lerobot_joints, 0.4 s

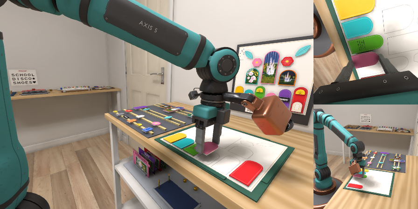R joints 63 -2 115 1 67 61, 310 -487 38, 1 1 -100, 82 -57 0, 73. Base. Camera -111 -457 249, 93 29 -23, 30 -96 1
{"j1.pos": 63.1, "j2.pos": -2.3, "j3.pos": 114.8, "j4.pos": 0.7, "j5.pos": 67.5, "j6.pos": 61.3, "grip.pos": 66, "forward.pos": 0.0, "left.pos": 0.0, "turn_left.pos": 0.0}

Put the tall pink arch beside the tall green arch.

{"j1.pos": 63.9, "j2.pos": -2.0, "j3.pos": 115.1, "j4.pos": 0.2, "j5.pos": 66.8, "j6.pos": 60.6, "grip.pos": 62, "forward.pos": 0.0, "left.pos": -0.3, "turn_left.pos": 0.0}
